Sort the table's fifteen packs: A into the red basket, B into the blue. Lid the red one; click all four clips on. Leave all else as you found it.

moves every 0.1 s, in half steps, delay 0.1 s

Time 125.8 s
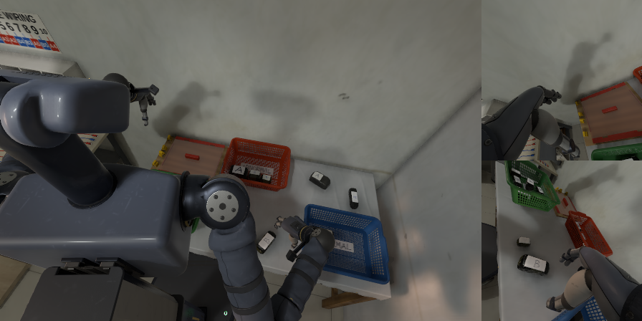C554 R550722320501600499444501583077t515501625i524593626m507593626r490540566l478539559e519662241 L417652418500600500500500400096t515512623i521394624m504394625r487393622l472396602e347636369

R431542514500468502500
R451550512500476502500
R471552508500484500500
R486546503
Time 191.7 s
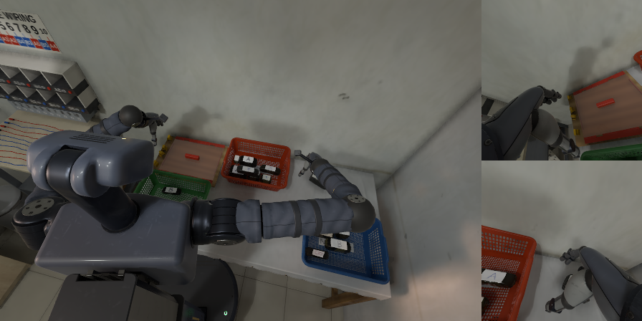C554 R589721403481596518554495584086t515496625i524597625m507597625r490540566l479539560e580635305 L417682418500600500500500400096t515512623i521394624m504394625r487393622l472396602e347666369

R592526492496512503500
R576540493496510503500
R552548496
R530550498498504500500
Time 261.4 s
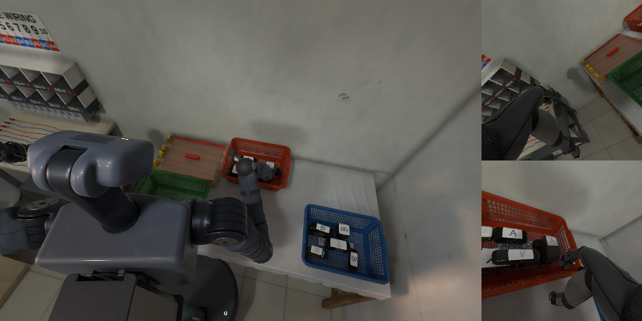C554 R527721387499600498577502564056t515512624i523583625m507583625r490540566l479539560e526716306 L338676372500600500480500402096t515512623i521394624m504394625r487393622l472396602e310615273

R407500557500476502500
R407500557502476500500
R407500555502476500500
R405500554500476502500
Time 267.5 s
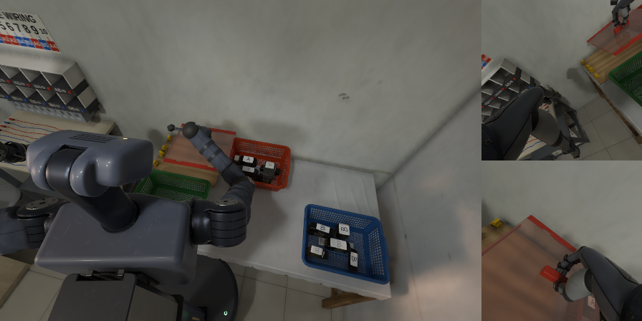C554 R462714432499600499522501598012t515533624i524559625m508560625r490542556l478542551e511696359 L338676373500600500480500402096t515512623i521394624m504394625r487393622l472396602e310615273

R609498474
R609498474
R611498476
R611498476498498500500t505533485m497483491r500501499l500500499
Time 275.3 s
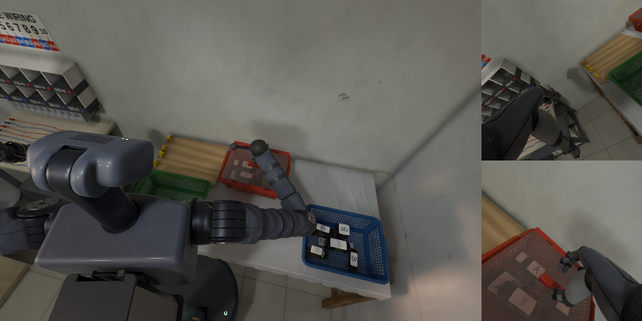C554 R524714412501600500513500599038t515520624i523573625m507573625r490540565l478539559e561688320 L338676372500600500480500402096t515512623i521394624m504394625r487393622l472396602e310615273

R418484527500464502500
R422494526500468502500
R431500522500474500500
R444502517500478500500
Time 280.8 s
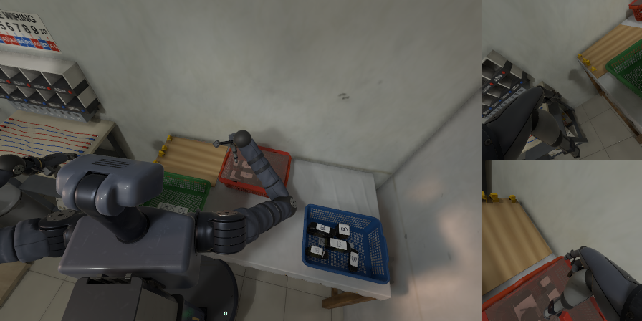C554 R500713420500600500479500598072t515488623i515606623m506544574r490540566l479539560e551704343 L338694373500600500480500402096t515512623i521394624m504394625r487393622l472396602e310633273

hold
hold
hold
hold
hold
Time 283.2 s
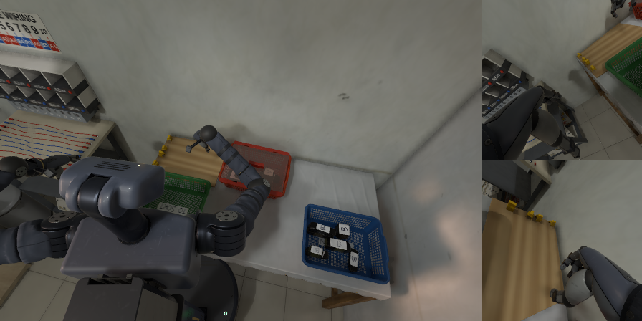C554 R460720432516598513433501574025t515518624i515574625m506543575r490540566l479539559e526705363 L338696372500600500480500402096t515512623i521394624m504394625r487393622l472396602e310635273

R421512522513466493500
R420514520513466493500
R420514520513464493500t500499500
R421514522511464496500
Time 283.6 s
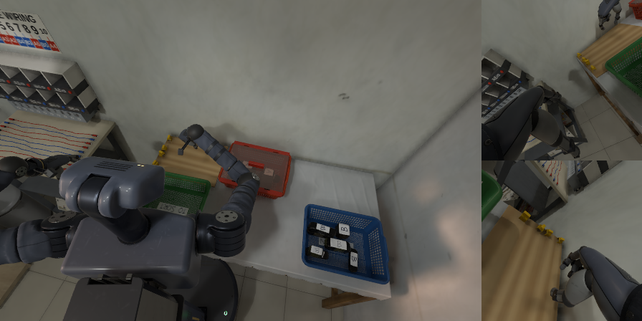C554 R443723438517595526416500555026t515519624i515576625m506543574r490540566l478539559e515703369 L338696372500600500480500402096t515512623i521394624m504394625r487393622l472396602e310635273

R419514522513466495500
R415516523513466495500 L500500500
R411514524514464497500
R411516526514464499500
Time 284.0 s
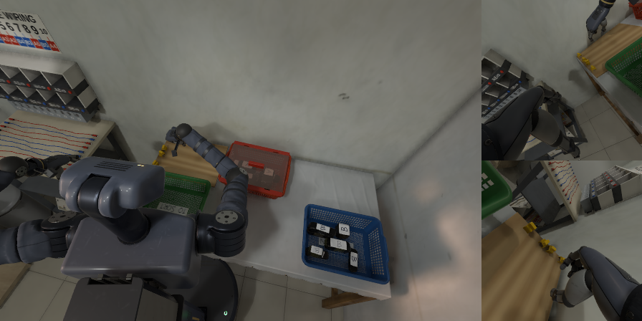C554 R425726443513592538405501531027t515518624i515576625m506543574r490540566l478539559e503700373 L338696372500600500480500402096t515512623i521394624m504394625r487393622l472396602e310635273

R417524523512468500500e436478509
R429532520510474500500e445472509
R450540516508482500500e460476506
R469544510506490501500e474486503
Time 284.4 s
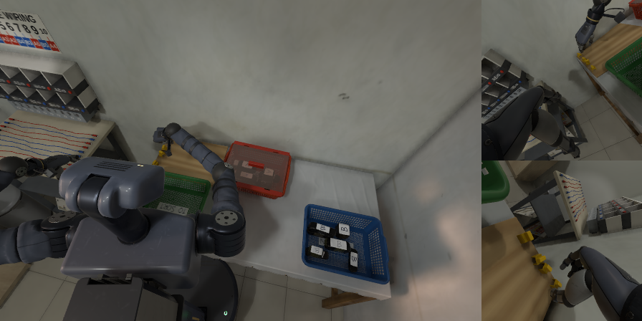C554 R407731449504588548400501508027t515518624i515576625m506543574r490540566l478539559e489695375 L338696372500600500480500402096t515512623i521394624m504394625r487393622l472396602e310635273

R487540505502496502500e487498498
R496528501e496502499
R500516500e500502498
hold
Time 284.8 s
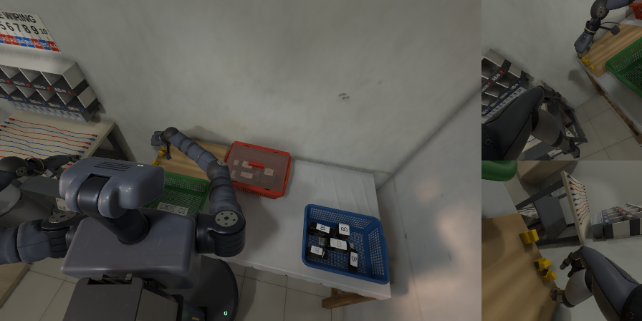C554 R402739450502587550400501503027t515518624i515576625m506543574r490540566l478539559e484693375 L338696373500600500480500402096t515512623i521394624m504394625r487393622l472396602e310635273

hold
hold
hold
R493506507t500505500i500495500e488490500
R487514515e474480501
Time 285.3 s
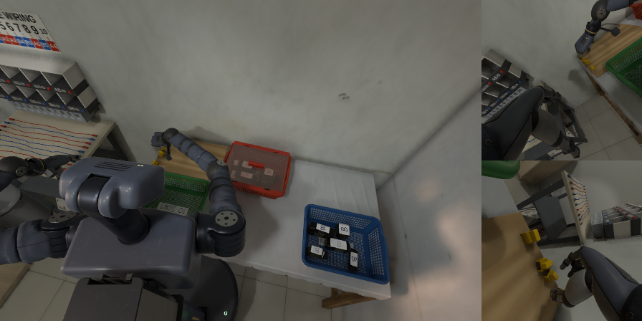C554 R402740450502587550400500503027t515518624i515576625m506543574r490540566l478539559e484693375 L338696373500600500480500402096t515512623i521394624m504394625r487393622l472396602e310635273

R486520513t500505500e469484500
R492522510t500504500i500495500e475492497
R497520507t500504500e483496497
R500514502t500504500i500495500e492498500
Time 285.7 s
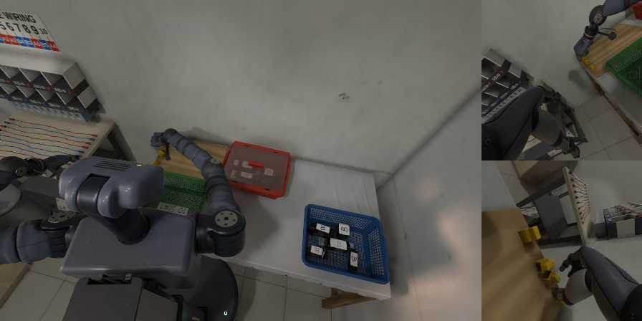C554 R400744453502587550400500503019t515523624i516571625m506543574r490540566l478539559e479690375 L338696373500600500480500402096t515512623i521394624m504394625r487393622l472396602e310634273

R500508500t500504500i500495500
Rt500505500i500495500
Rt500505500i500495500
Rt500504500i500495500
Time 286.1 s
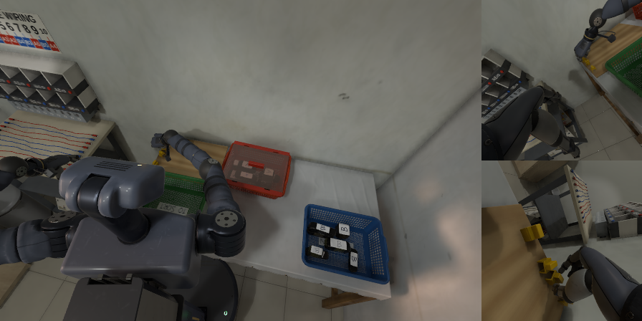C554 R400746453502587550400500503011t515528625i516564626m506543574r490540566l478539559e477690375 L338696373500600500480500402096t515512623i521394624m504394625r487393622l472396602e310634273

R502500500t499505500i500495500
Rt500505500i500499500
Rt500505500
Rt500502499i500498499
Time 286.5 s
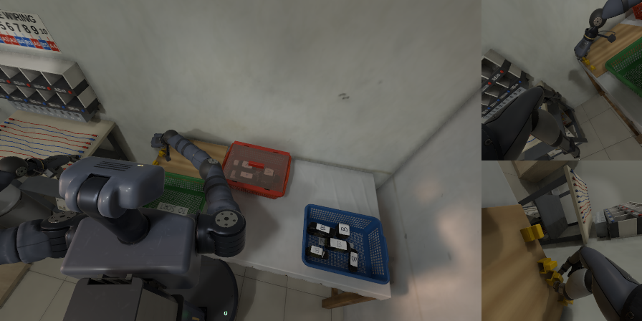C554 R400746453502587550400500503004t515533625i516560626m506543574r490540566l478539559e477690375 L338696372500600500480500402096t515512623i521394624m504394625r487393622l472396602e310634273

Rt501506498i501492498m500500499r500500499
Rt501511496i502487496m500500497r500500497l501501498
R500498500t502515495i503484495
R500480500t501510497i502490497m500500497r500500497l501501497
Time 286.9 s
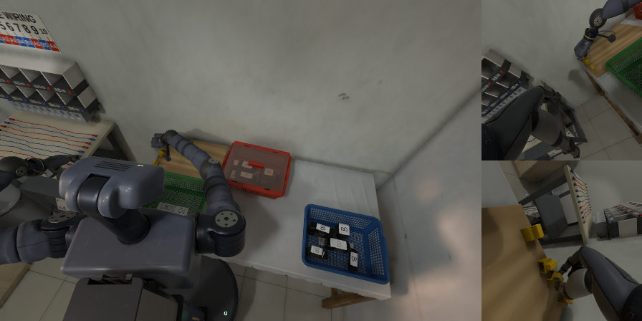C554 R400746453502587550400500503001t515535624i516559625m506544573r490540565l479539559e477690375 L338696372500600500480500402096t515512623i521394624m504394625r487393622l472396602e310634273

R502460500t501506498i501493498m500500497r500500497e519478515
R506438499500502500500m500500497r500500497l500500498
R512424500500506500500t501507498m500500497r500500497l500500498
R532418498500514500500m500500497r500500497l500500498
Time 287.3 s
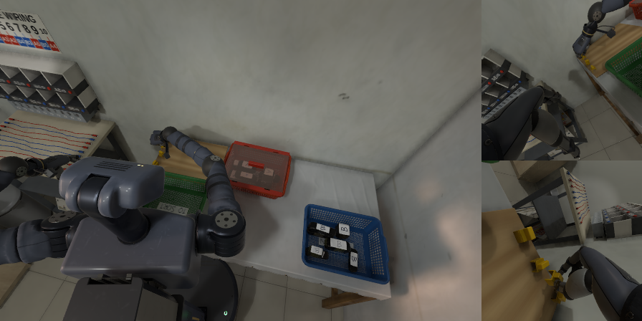C554 R400738453502587550400500504001t515535624i516558625m506544569r490540561l479540556e481686378 L338696373500600500480500402096t515512623i521394624m504394625r487393622l472396602e310635273

R554420493500522502500
R578436491500526502500t501508498i501492498m500500497r500501498l500501498
R592454490498528500500t501510497i501490497m500500497r500501498
R600472490498532500500t501511497i502489496l500501498e591488496
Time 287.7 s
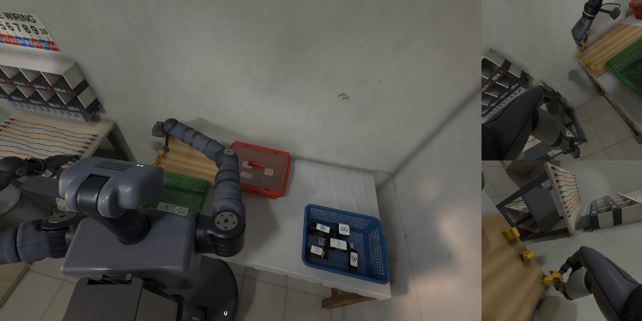C554 R411722452509586550402499518001t515535624i516558626m506544566r490540559l479540553e497680381 L338696372500600500480500402096t515512623i521394624m504394625r487393622l472396602e310635273

R602484490500534500500t501513496i502487495m500501498r500501499
R604494490500534500500t501515495i502486494l500501499
R604498490498534502500t502517494i502484494r499501499
R604500490500536502500r499501499
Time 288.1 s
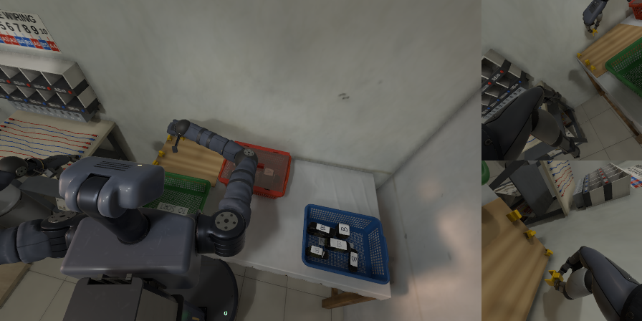C554 R433718449520586547409499541001t515536624i516558625m506545563r490541557l478541551e515679379 L338696372501600500480500402096t515512623i521394624m504394625r487393622l472396602e310634273

R604502490500536500500
R602500490500538500500t502516494r500501499e562498475
R602500490500538500500
R600500490500536498500
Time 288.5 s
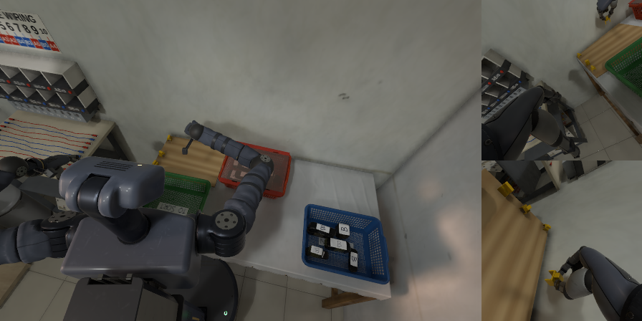C554 R456718447530587540423497564000t515536624i516558626m506545563r490542556l478542551e530681373 L338696372500600500480500402096t515512623i521394624m504394625r487393622l472396602e310635273

R600502490500536500500
R598502491500538500500
R598500491500538500500t502513495i503485494m500500499
R600500492500538500500t502515495i503483493e542492473
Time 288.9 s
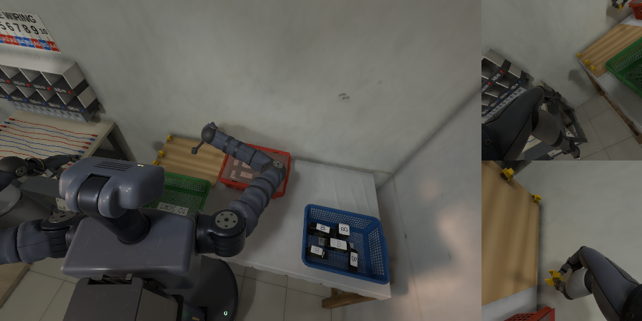C554 R478718444539587531443496582000t515536624i516558626m506545563r490543556l478542551e541681367 L338696372500600500480500402096t515512623i521394624m504394625r487393622l472396602e310635273

R602500492500536500500t502513496i503486495
R602498492500536498500t501508498i501492497
R602500490500536498500t502507498i501493498
R604500490502536500500m500500501
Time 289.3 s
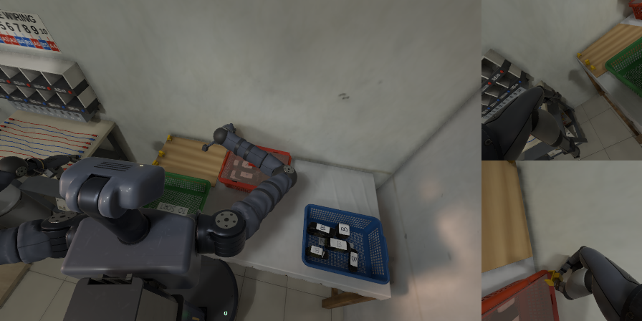C554 R500718442546587519468496595001t515536624i517558625m507545562r490543556l478542551e550680361 L338696372500600500480500402096t515512623i521394624m504394625r487393622l472396602e310635273

R606500491502536500500
R606500491500536500500t501507498r500500501e531486471
R606500491500534500500
R604500491502532498500
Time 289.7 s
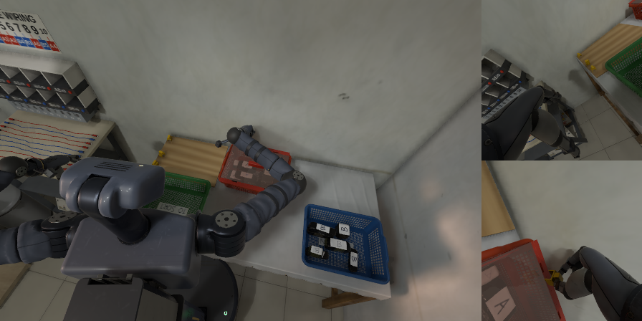C554 R523718439549587507494495600001t515535624i516558626m507545563r490543556l478542551e558679354 L338696372500600500480500402096t515512623i521394624m504394625r487393622l472396602e310635273

R600500490502530498500
R592498490500524500500
R580500492500520500500
R564504495502516500500
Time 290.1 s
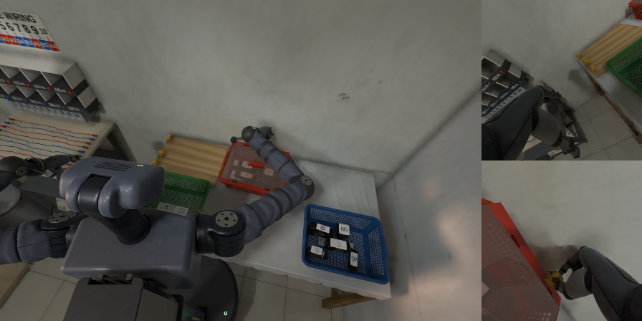C554 R545718437550586497516495599001t515535624i516558626m507545563r490543557l478542551e563677348 L338696373500600500480500402096t515512623i521394624m504394625r487393622l472396602e310635273

R550512496502514498500
R528518496500508498500
R510520498
R502514500500502500500
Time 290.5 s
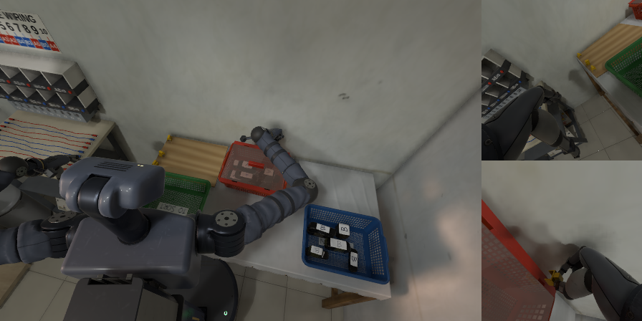C554 R556720436550586492525494597001t515535624i516558626m507545563r490543557l478542551e565677345 L338696372500600500480500402096t515512623i521394624m504394625r487393622l472396602e310635273

hold
hold
hold
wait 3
R500502502498498498500
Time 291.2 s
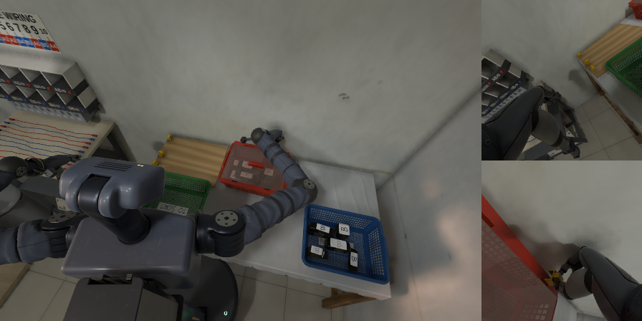C554 R556722436550586492526494596001t515535624i516558626m507545563r490543557l478542551e564678345 L338696372500600500480500402096t515512623i521394624m504394625r487393622l472396602e310635273

R501506504495498495500
R501508504495498493500
Re497494507
R500502500
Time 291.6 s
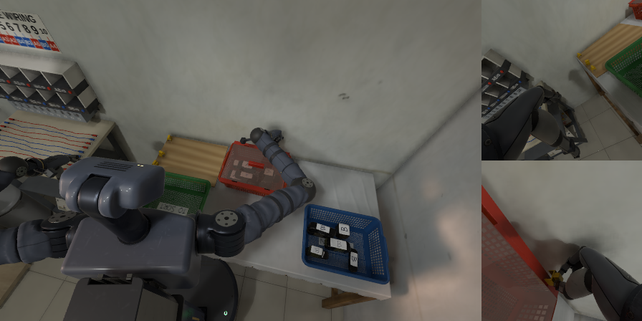C554 R556723436553584490525496597001t515535624i516558626m507545563r490543557l478542551e563679346 L338696373500600500480500402096t515512623i521394624m504394625r487393622l472396602e310635273

R500504498
R500510498
R500512500
R500512500t501507498i501491497
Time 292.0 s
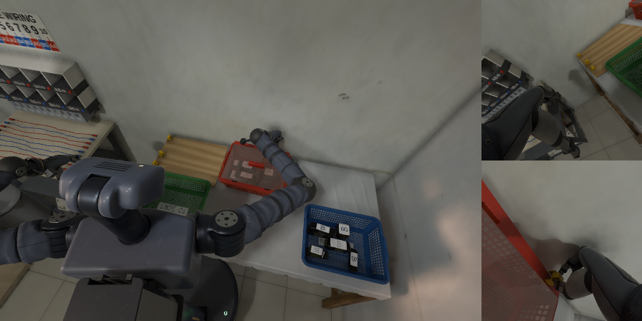C554 R556724436553584490525496597001t515536624i516558626m507545563r490543557l478542551e563678346 L338696372500600500480500402096t515512623i521394624m504394625r487393622l472396602e310635273

R502514500t502508498i502489496
R504518499t502510497i502487495r500500499
R502502500500500500500t503512496i502485494
R504498499t504513496
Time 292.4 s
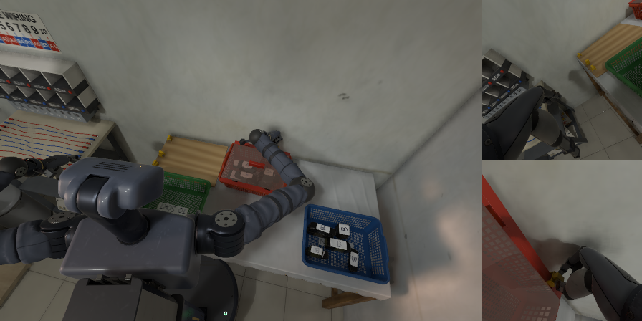C554 R555725436553584490524496597001t513536624i516558625m507545563r490543556l478542551e563679347 L337696372500600500480500402096t515512623i521394624m504394625r487393622l472396602e310635273

Rt504514495i503485494m500500499
Rr500501500
hold
hold
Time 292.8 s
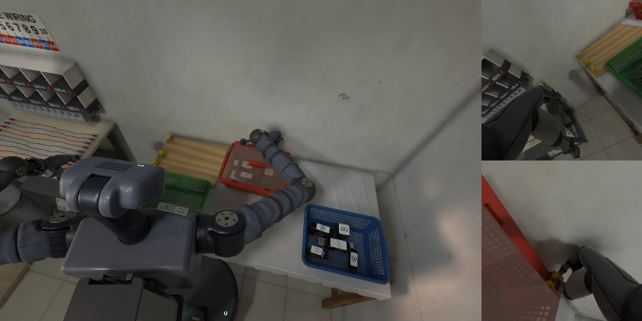C554 R556725436553584490525496597001t515536624i517558625m507545562r490543556l478542551e563678347 L338696372500600500480500402096t515512623i521394624m504394625r487393622l472396602e310635273

R502500500t502511496i501488495r500500499
R504500499500500502500t501506498i500493497
Rm500500501
R502498502i501493498r500500501
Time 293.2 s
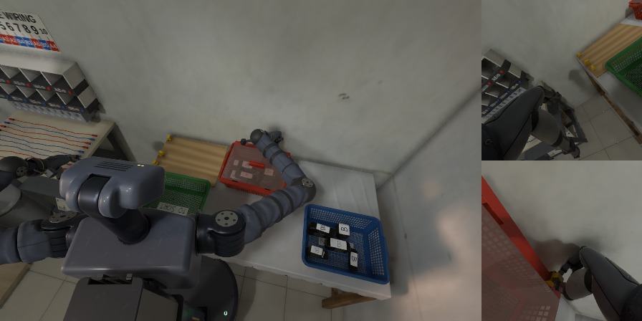C554 R556725436553584490525496597001t515535624i516558625m507545562r490543556l478542551e564678346 L338696373500600500480500402096t515512623i521394624m504394625r487393622l472396602e310635273

hold
R500502500
R500508500
R500512500
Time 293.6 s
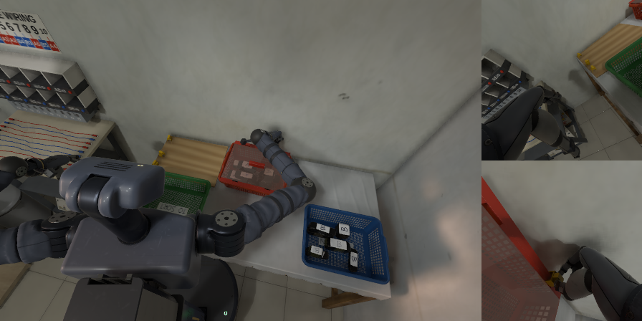C554 R556725436553585490525496597001t515535624i516558625m507545563r490543557l478542551e564678346 L338696372500600500480500402096t515512623i521394624m504394625r487393622l472396602e310635273

R500512500
R500512500
R500512500
R500508500
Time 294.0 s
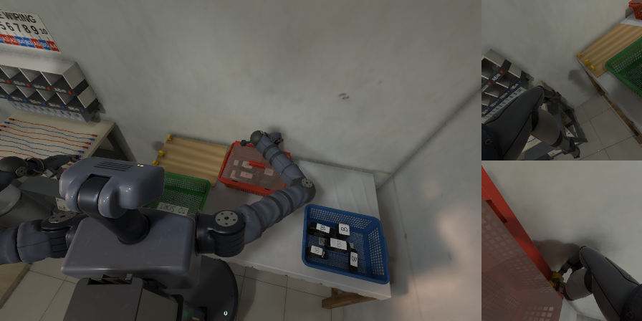C554 R556727436553584490525496597001t514535624i516558625m507545563r490543557l478542551e563679346 L338696372500600500480500402096t515512623i521394624m504394625r487393622l472396602e310635273

Rt503509498i501491497
Rt503510497i502489496
Rt503512497i502488496r500500499
Rt504515495i503486494
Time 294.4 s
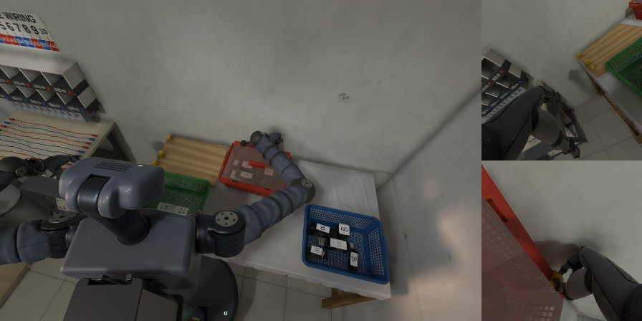C554 R556728436553584490525496597001t514535624i516557625m507545563r490543557l478542551e563680346 L338696372500600500480500402096t515512623i521394624m504394625r487393622l472396602e310635273

R500508500t504518494i503483493
R500514500m500500499
R500520500
R502524500t504517494
R502526500
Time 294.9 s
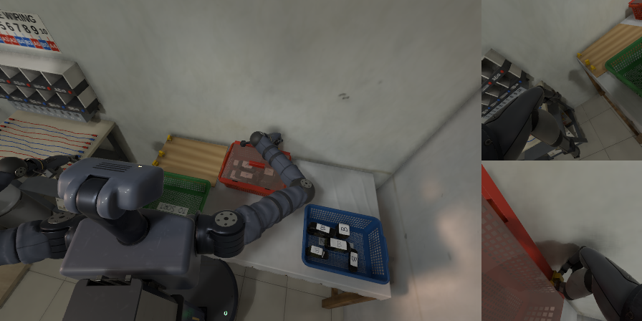C554 R556728436553584491525495597001t514536624i516558625m507545562r490543556l478542551e563680346 L337696372501600500480500402096t515512623i521394624m504394625r487393622l472396602e310635273

R502528500
Rt503518494
hold
R504520499
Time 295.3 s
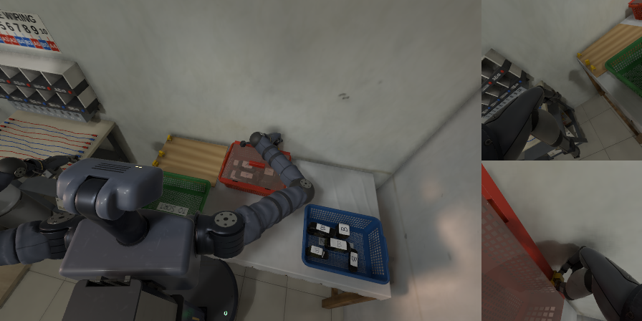C554 R556728436553584492525494597001t513536624i516558625m507545562r490543556l478542551e563680346 L337696372501600500480501402096t515512623i521394624m504394625r487393622l472396602e310635273

R504512499
R504506499
R504502499
R502500500
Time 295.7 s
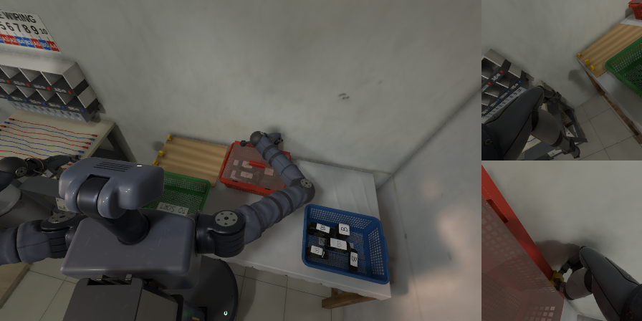C554 R556728436553585491525495597000t513536624i516558625m507545562r490543556l478542551e563680346 L338696372500600500480500402096t515512623i521394624m504394625r487393622l472396602e310635273

hold
R502502500t503515495i503484494
Rt502510497i502489496
Rt502508498i502491497
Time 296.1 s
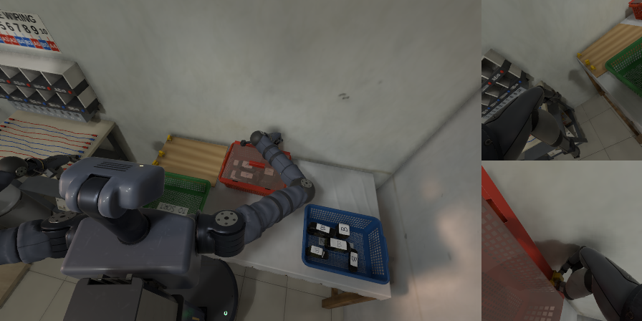C554 R556728436553585490524496597000t514536624i516558625m507545562r490543556l478542551e563680346 L338696372500600500480500402096t515512623i521394624m504394625r487393622l472396602e310635273

R498502500t501510497i501489496
R494502501t502511496i502488496
R494502501t502514495i502486495
Rt502511496i502488496
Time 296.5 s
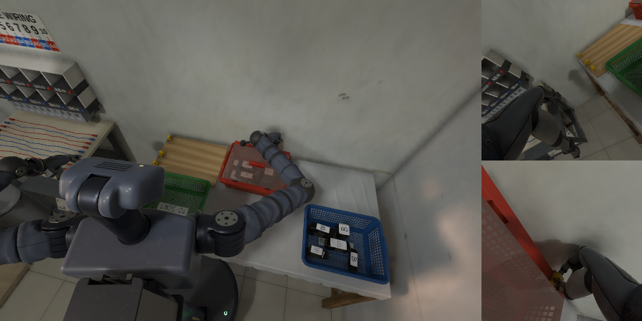C554 R556728437553584490525496597000t514536624i516558625m507545562r490543556l478542551e563680346 L338696372500600500480500402096t515512623i521394624m504394625r487393622l472396602e310635273

R498508500t502513496i502485495
R500514500t502515495i503483494
R500520500t503518493i503481492
R500526500t504520493i504479491
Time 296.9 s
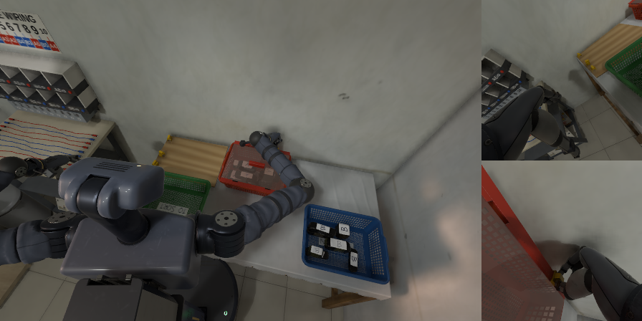C554 R555728437553584491525495597000t513536624i516558625m507545562r490543556l478542551e563680347 L338696372500600500480500402096t515512623i521394624m504394625r487393622l472396602e310635273

R500528500t504521492i504478490
R502530500t505521492
R502530500496500503500
hold
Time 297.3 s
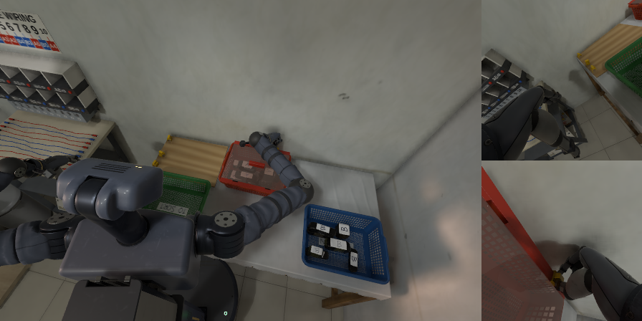C554 R556728437553584492525494597000t513536624i518558626m507545562r490543556l478542551e562681347 L337696372501600500480501402096t515512623i521394624m504394625r487393622l472396602e310635273

R500524500
R498516500
R498508500
R498504500
R498504498
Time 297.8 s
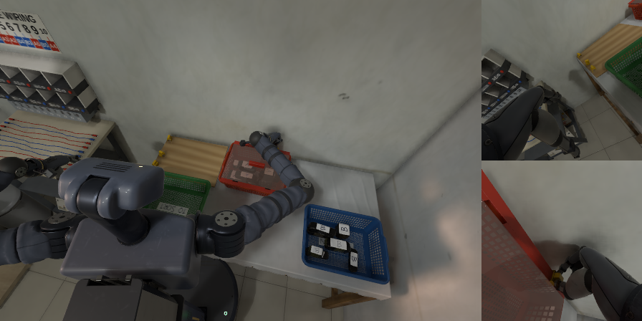C554 R556728437553584491525495597000t514536624i519558626m507545562r490543556l478542551e563680347 L338696372500600500480500402096t515512623i521394624m504394625r487393622l472396602e310635273

R498504498
hold
hold
hold
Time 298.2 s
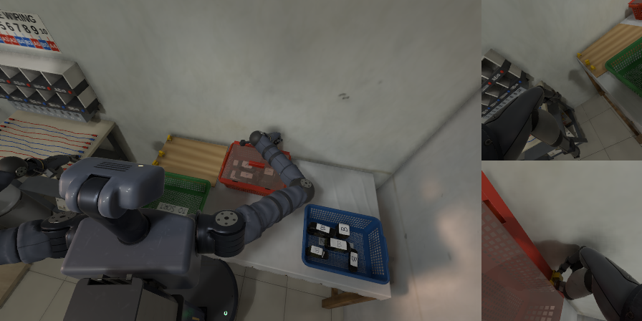C554 R555728437553585491525495597000t515536624i519558626m507545562r490543556l478542551e563680347 L338696372500600500480500402096t515512623i521394624m504394625r487393622l472396602e310635273

Rt501513496i500486495
R500506500t500502499i500498499
Rt500499500i500501500
Rt500498500i500503500
Rt500497500i500504500
R500502502t500494500i500508500m500499502r500499501l500499501
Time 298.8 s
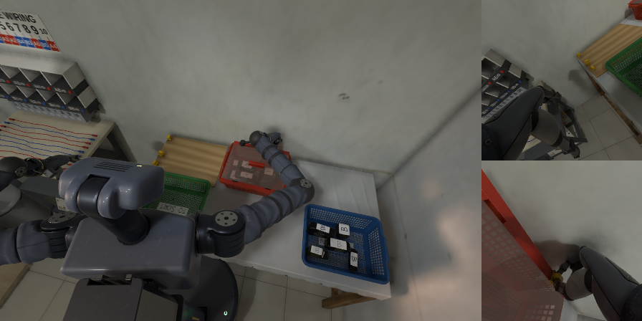C554 R555728436552585491525495597003t515534624i519559625m507545562r490543556l478542551e563680347 L338696372500600500480500402096t515512623i521394624m504394625r487393622l472396602e310635273

R498484500t501484500i499518500m500499506r500499502l500500503
R492464502500500502500t501480500i498522500r500498506l500499504
R464464501502502508500t500488500i497511500m500500506r500499504e494486513
R431478500502504512500t500497500i498502500m500500506r500497504l501498505e484494524
